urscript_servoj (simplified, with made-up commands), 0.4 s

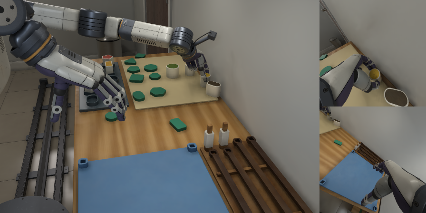R joints 54 116 -37 131 -81 61 -154, 371 -414 273, 0 0 -100, 100 0 0, 96, tips 15 -12 123, 21 106 124, 4 106 125, -13 107 122, -28 104 102. L joints 77 0 -79 29 31 -74 116, 809 134 53, 37 -13 -92, -34 -94 0, 43, tips 15 -19 124, 24 -77 125, 6 -77 125, -10 -40 66, -22 -39 59. Torso joints 618. Base. Camera 397 -931 582, 18 84 -51, 98 -21 -1
right: servoj([0.9471, 2.0281, -0.6421, 2.2821, -1.4105, 1.0655, -2.6855])
right: rq_move(0)
right: set_thumb([0.015, -0.012, 0.123])
right: set_index([0.021, 0.106, 0.124])
right: set_middle([0.004, 0.106, 0.125])
right: set_ring([-0.013, 0.107, 0.122])
right: set_little([-0.028, 0.104, 0.102])
left: servoj([1.3422, -0.0043, -1.3730, 0.5138, 0.5479, -1.2836, 2.0231])
left: rq_move(140)
left: set_thumb([0.015, -0.019, 0.124])
left: set_index([0.024, -0.077, 0.125])
left: set_middle([0.006, -0.077, 0.125])
left: set_ring([-0.010, -0.040, 0.066])
left: set_little([-0.022, -0.039, 0.059])
set_torso([0.618])
set_base([0.000, 0.000, 0.0000])

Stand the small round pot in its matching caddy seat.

left: servoj([1.3398, -0.0121, -1.3728, 0.4982, 0.5459, -1.2741, 2.0213])
left: rq_move(139)
left: set_thumb([0.015, -0.018, 0.124])
left: set_index([0.024, -0.076, 0.125])
left: set_middle([0.006, -0.076, 0.125])
left: set_ring([-0.010, -0.040, 0.067])
left: set_little([-0.021, -0.039, 0.059])
set_base([0.000, 0.000, -0.0005])
